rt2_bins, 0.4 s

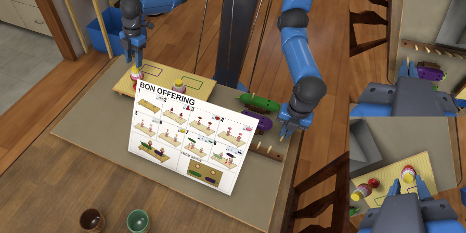R 468 -268 921, 17 -3 -98, -16 -99 0, 43. L 508 365 851, -1 0 -100, 1 -100 0, 7. Base. Camera 1095 247 1595, -53 -29 -80, -44 90 -3

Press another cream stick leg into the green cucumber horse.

0 128 128 128 128 128 128 137 64 96 132 127 134 126 255 128 128 128
